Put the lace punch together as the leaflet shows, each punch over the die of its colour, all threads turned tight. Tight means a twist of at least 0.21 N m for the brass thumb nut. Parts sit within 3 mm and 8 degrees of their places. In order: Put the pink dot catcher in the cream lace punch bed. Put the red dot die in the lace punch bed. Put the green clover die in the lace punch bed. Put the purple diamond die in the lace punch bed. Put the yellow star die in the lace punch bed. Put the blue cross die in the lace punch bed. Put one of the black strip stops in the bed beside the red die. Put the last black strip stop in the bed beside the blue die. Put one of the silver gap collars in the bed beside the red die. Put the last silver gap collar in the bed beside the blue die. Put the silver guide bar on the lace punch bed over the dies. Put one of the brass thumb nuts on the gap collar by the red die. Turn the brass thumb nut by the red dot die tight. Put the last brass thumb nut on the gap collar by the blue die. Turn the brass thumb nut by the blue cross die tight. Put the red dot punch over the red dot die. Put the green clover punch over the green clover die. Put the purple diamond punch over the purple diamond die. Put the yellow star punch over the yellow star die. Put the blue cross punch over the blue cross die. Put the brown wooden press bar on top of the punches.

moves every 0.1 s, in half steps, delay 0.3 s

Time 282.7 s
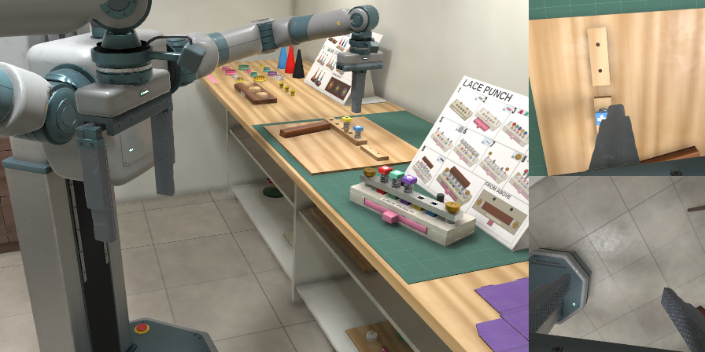C523 R461579409500600500465500406128e377518395 L570614647499600500407500462000e500565691

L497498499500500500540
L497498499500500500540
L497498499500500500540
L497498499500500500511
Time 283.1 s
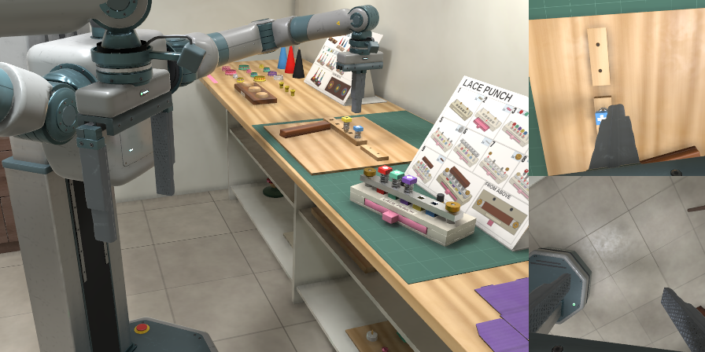C523 R461579409500600500465500406128e377518395 L570614647499600500407500462000e500565691

hold
hold
L497502521500498500500
L494508546500496500500
